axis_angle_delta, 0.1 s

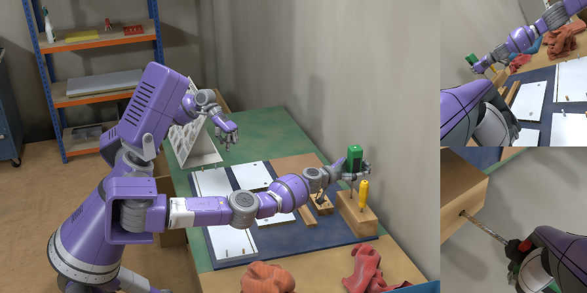R 867 -45 1035, 94 -34 -4, 33 94 -4, 0, tips 15 45 119, 20 57 120, 5 49 122, -11 54 120. L 440 281 1027, 2 -18 -98, -59 79 -16, 0, tips 21 -44 80, 18 -48 125, 6 -44 74, -10 -40 66. Base. Camera 131 -1402 1999, 14 86 -49, 98 -20 -6

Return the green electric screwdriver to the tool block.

right position: 0.0 0.0 -2.0; rotation: 0.43 0.90 0.00 0.2; thumb: 0.3 3.5 -2.2; index: 0.0 -1.5 -0.5; middle: 0.0 -0.8 -0.4; ring: 0.0 -0.3 -0.1
left position: 0.0 0.0 0.0; thumb: 0.0 0.1 0.0; index: 0.0 0.0 0.0; middle: 0.0 0.0 0.0; ring: 0.0 0.0 0.0
base: 0.0 0.0 0.0
